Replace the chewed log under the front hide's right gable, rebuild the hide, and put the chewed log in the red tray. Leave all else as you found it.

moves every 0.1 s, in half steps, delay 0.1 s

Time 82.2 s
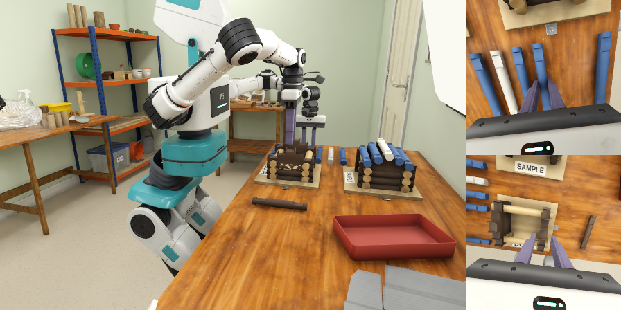C517 R547563496500600500470500405040e505487434 L581598572501600500405501531035e539519634

L500500500
hold
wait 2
R502518499 L498480501
R504536500 L498458505
R504544498 L493440522
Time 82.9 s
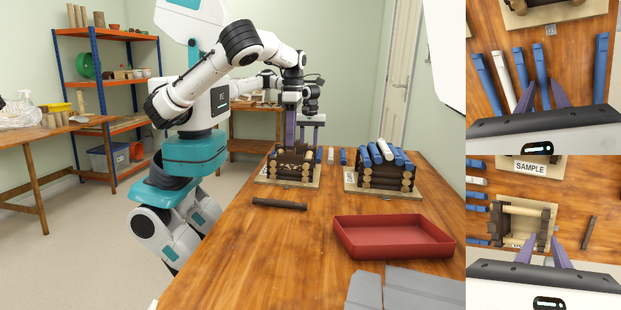C517 R547566496500600500470500405040e505488434 L581596572501600500405501531040e539519634

R500544500499498498479 L484428540
R500534500 L481424546
R500522500500500500500 L481430546
R500510500 L485448537501500502500e473492521
L490466525e483490511
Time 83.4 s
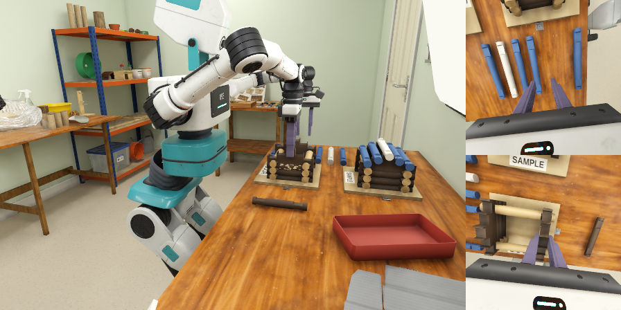C517 R548575496500600500470500405023e508492434 L577576583501600499405501531040e531517642

L496484513
R500502500500500500495
L500500500
hold
R500500500
R500482500
R498460496
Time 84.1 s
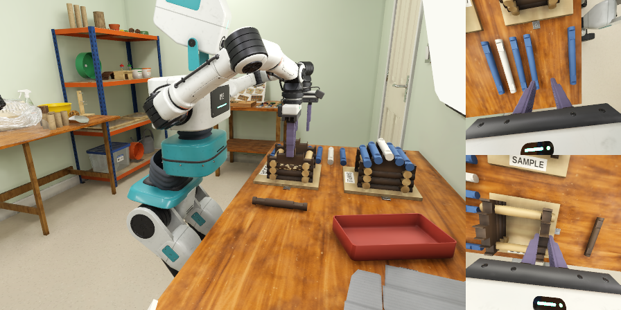C517 R548575496500600500470500405023e508492434 L576573585500600500405500531040e529516643

R492456475
R485466449
R479496428e458502441
R475524416e454512433
R473536413e453522430
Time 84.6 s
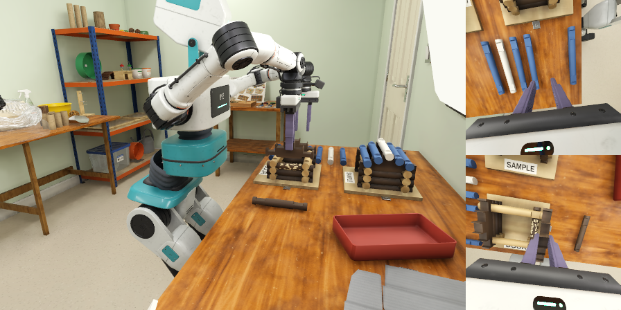C517 R544568485501600500470500405023e500490425 L576573585500600500405500531040e529516643

R473538413e453526434
R476548418e456532442
R480560431e464534451
R489570461e488534472
R495570487e509528491
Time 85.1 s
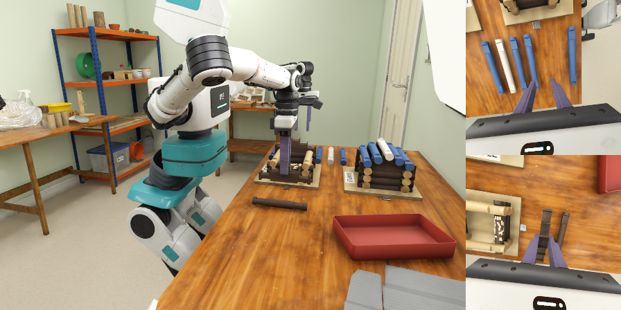C517 R537580463500600500470500405023e488498408 L576573585500600500405500531040e529516643

R499552498e511518499
R500532500500500500517e507510501
R500514500
R500504500
hold
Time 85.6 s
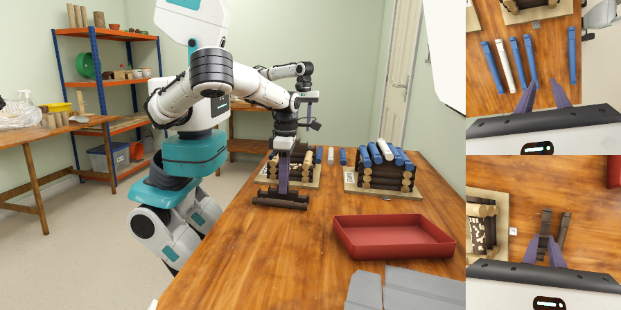C517 R537593461500600500470500405023e490503407 L576573585500600500405500531040e529516643

R500502500
hold
hold
hold
hold
R500478500
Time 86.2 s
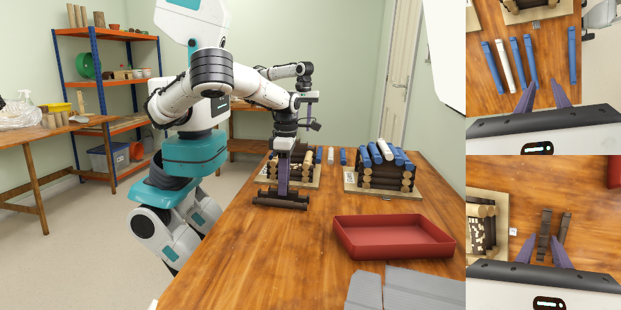C517 R537593461500600500470500405040e490503407 L576573585500600500405500531040e529516643

R502452504
R506430515
R509420531
R515434555e526462541
R522454578e543464557
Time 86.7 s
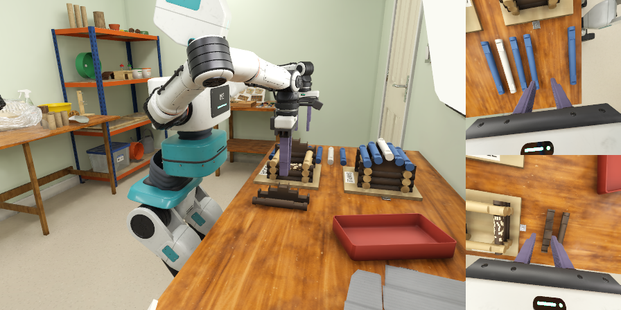C517 R538577466500600500470500405040e489498409 L576573585500600500405500531040e529516643

R528470589e553472567
R530480593e555480571
R529486595e552486574
R529486595e547490577
R529484595e541494580
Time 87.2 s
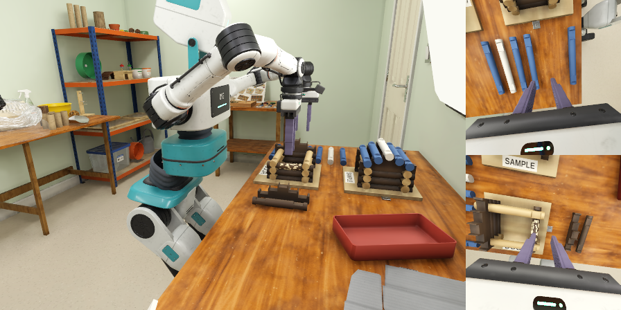C517 R546570491500600499470499405040e504490428 L576573585500600500405500531040e529515643

R529484595e537498580
R530486593e531502583
R528486594e526504586
R528484594e523508587
R527484587e517510586
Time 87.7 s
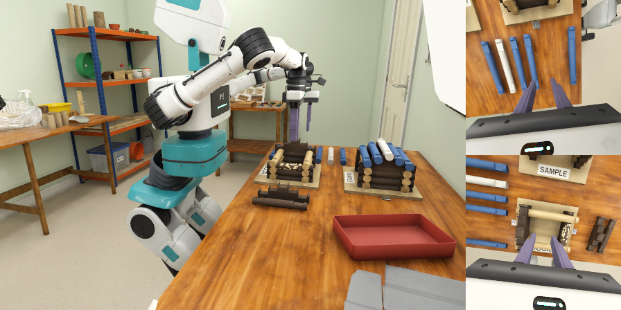C517 R554566518500600499470499405040e514490453 L576573585500600500405500531040e529516643

R521490568e508508568
R515494546
R509496522
hold
hold
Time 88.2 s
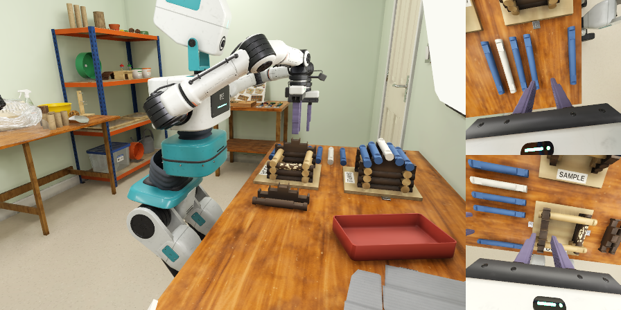C517 R559563532500600499470499405040e517493470 L576573585500600500405500531040e529516643

hold
R500518500
R500538500502500499500
R502546499
R502542499500500500479
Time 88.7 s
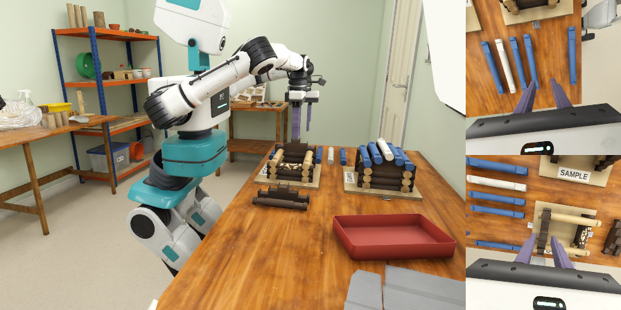C517 R559569532500600500470500405040e518494469 L576573585500600500405500531040e529516643

R498534501
R500522500
R500510500
hold
R500500500
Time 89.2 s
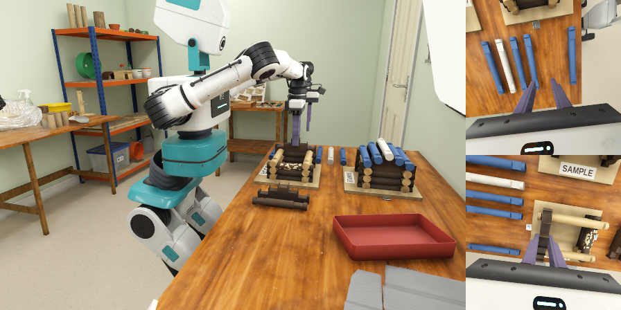C517 R559575531500600500470500405023e519497468 L576573585500600500405500531040e529516643

hold
R500500500500500500495
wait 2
R500476500
R496456493
R489458461
R479472428
R473488408e475474407
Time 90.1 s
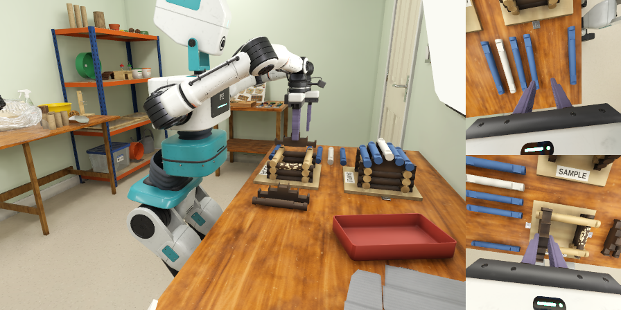C517 R558569528501600500470500405023e518494464 L576573585500600500405500531040e529516643

R469500401e469480406
R468504399e466490407
R468504399e462496409
R468504399e457500412
R471504400e452504417
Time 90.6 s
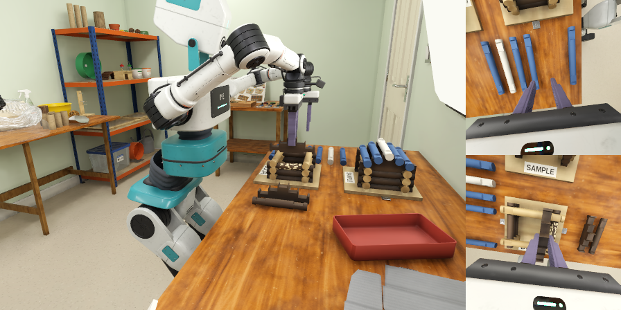C517 R549568501501600501470501405023e508490438 L576573585500600500405500531040e529516643

R471510400e450510420
R470522407e451516426
R478552431e470526446
R488578459e494534467
R495588482e511534486
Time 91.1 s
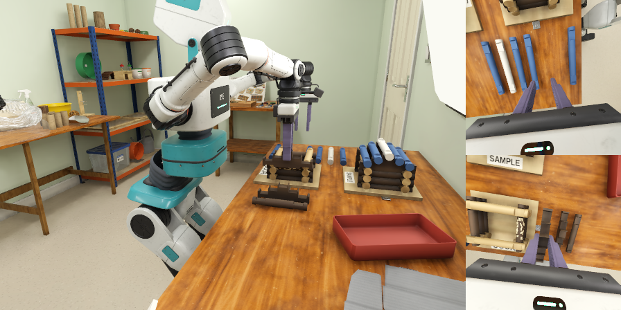C517 R541574476501600501470501405023e496494417 L576573585500600500405500531040e529516643

R500582496e519532497
R500560500e516524501
R500534500502500499517e507510501
R501516502e505508502
R500506500500500500500
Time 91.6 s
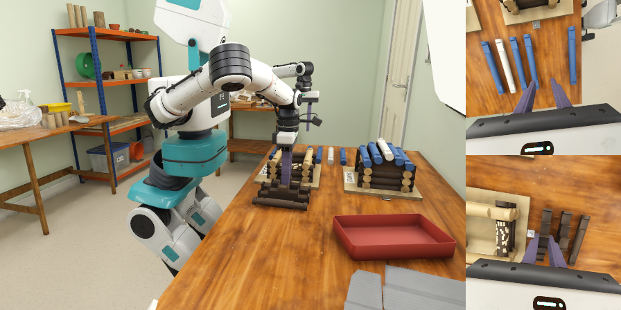C517 R541593473500600501470501405023e499501415 L576573585500600500405500531040e529516643

hold
hold
hold
hold
hold
R500474500 L490500480
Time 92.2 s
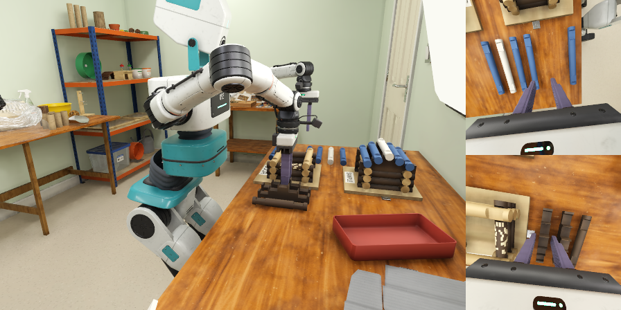C517 R541594474500600501470501405040e499502415 L576573585500600500405500531040e529516643

R498448496 L479500459
R493432479 L468498438
R486428455 L459498420
R477450429e434490455 L452500412
R473478413e429506449 L452500412
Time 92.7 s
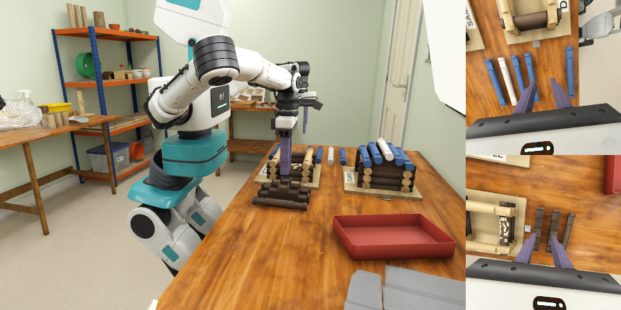C517 R538578467501600501470501405040e492497411 L568573570501600500405500531040e533513638

R477492424e440516459 L454500411e537468445
R483496446e459514474 L454500411e536466439
R492498472 L453498414e536470434
L453498414e535474428
L455502413e531474421
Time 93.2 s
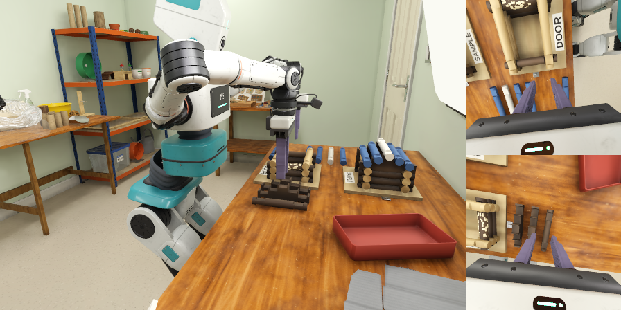C517 R534576452500600501470501405040e478500401 L554573545501600500405501530040e544504622

L455500413e527476416
R500500500 L453498414e521478415
L456500419e516482418
L468500438e509488435
L478500457e505494457
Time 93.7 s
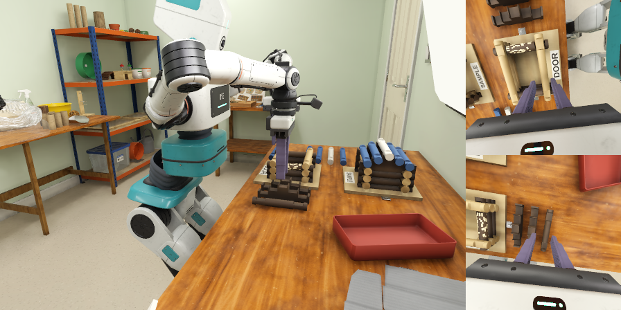C517 R534576452500600501470501405040e478500401 L542573522501600500405500531040e551497598

L489500479e501498479
hold
hold
R500500500
L500502500
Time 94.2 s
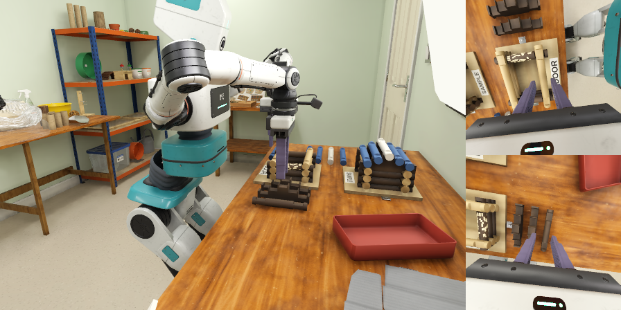C517 R534576452500600501470501405040e478500401 L540573518500600500405500530040e551496592

L500516500501500502500
L503532501
L503540501
L498540501500500500479
L498530501
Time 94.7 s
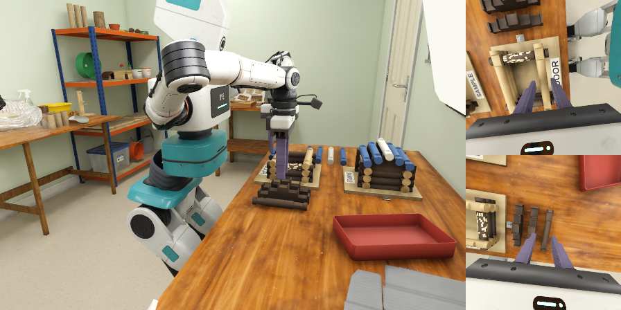C517 R534576452500600501470501405040e478500401 L540580518499600500405499530040e553499591

L500518500
L502508499
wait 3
L500502500500500500494
hold
hold
L500478500
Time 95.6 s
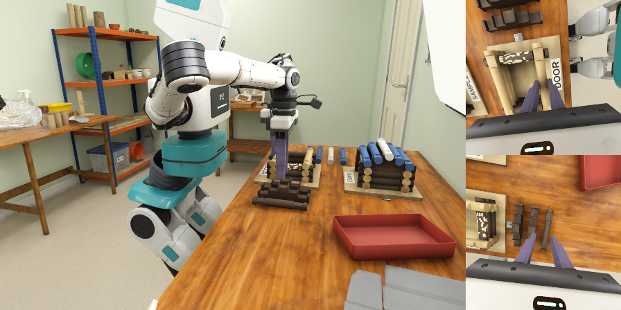C517 R534576452500600501470501405040e478500401 L540583518499600500405499530023e554501591

L503458505e489476513
L513458538
L521472572
L525488593
L526498599e471518601
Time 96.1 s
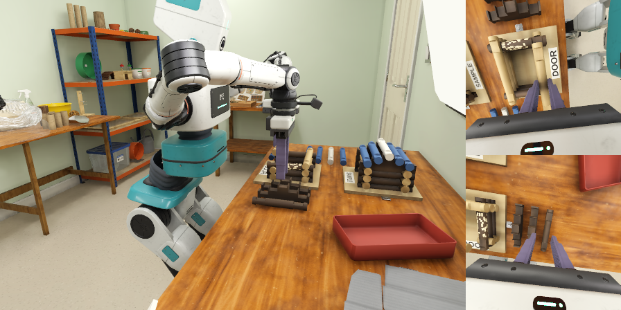C517 R534576452500600501470501405040e478500401 L543575529499600499405500530023e551499601

L527502601e464522600
L529502600e458528594
L530504602e452534590
L530506602e446538584
L529508600e443540577
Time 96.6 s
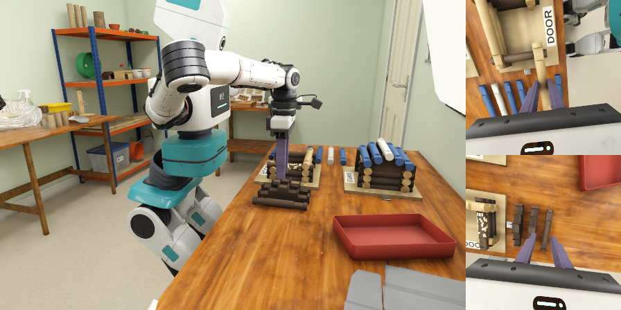C517 R534576452500600501470501405040e478500401 L551576557499600499405499530023e540507629

L527516596e443544568
L523538583e451544553
L518562565e461542538
L512576537e481530519
L506578511
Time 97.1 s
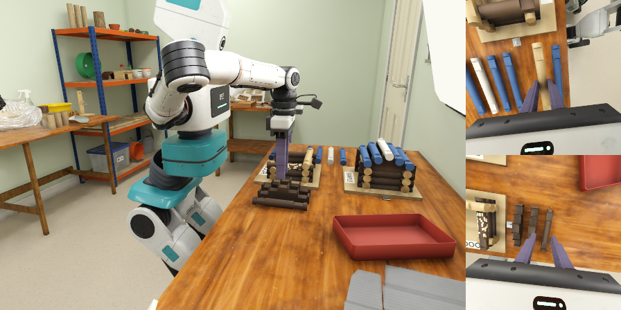C517 R534576452500600501470501405040e478500401 L558587579499600500405499530023e525519646

L500558500
L499534498499500498517
L500516500
L500506500
hold
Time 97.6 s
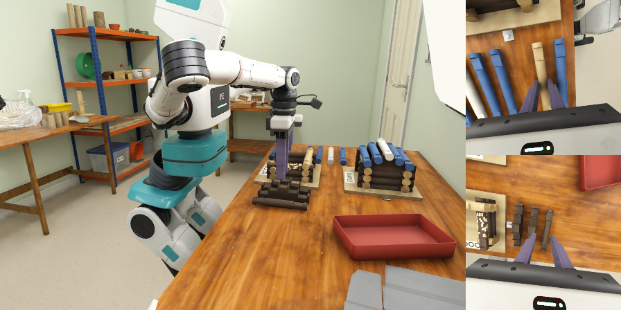C517 R534576452500600501470501405040e478500401 L558598580500600500405500531023e525523647

hold
hold
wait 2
L500480500
L501456497
L503432489
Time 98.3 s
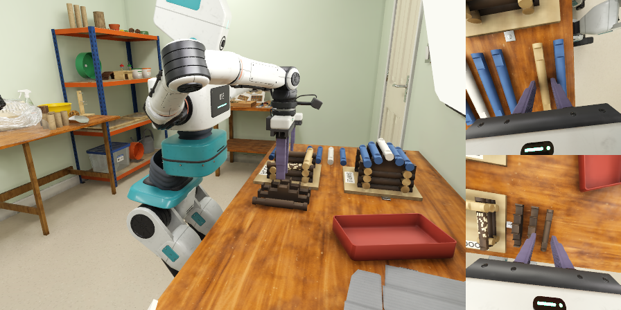C517 R534576452500600501470501405040e478500401 L558595580500600500405500530040e525523647

L504418478
L507428452e537454463
L508446428
L511466413
L512484406
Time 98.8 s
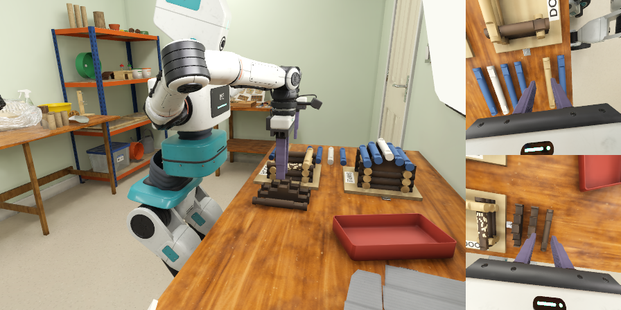C517 R534576452500600501470501405040e478500401 L560577567500600500405500530040e532513639

L510494402
L512494401e550470413
L513494403e543472413
L513494403e537480411
L513494403e532486409
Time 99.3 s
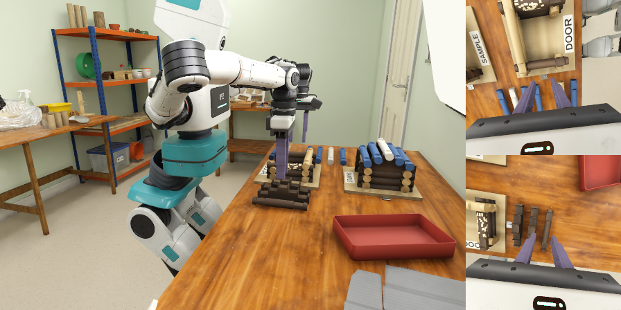C517 R534576452500600500470500405040e478500401 L563575540499600501405499530040e547504616

L511494404e526492410
L512494406e519492409
L511494411
L507496431
L507498456
